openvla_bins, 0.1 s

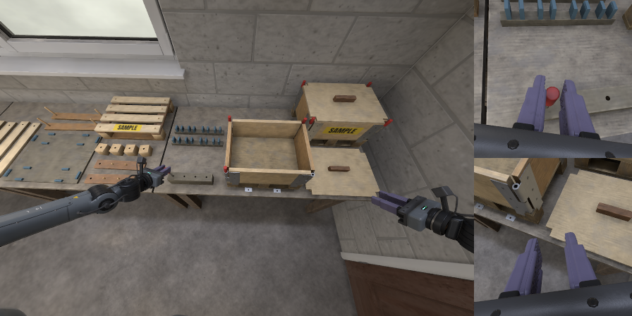R 497 139 550, -34 -22 91, 88 -43 23, 30. L -346 53 766, 22 -30 93, 95 27 -14, 21. Base. Head 6 62. Camera 868, 0 -47 -88

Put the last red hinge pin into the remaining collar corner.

128 128 128 128 128 128 80 128 127 129 128 128 128 0 128 128 128 128 128
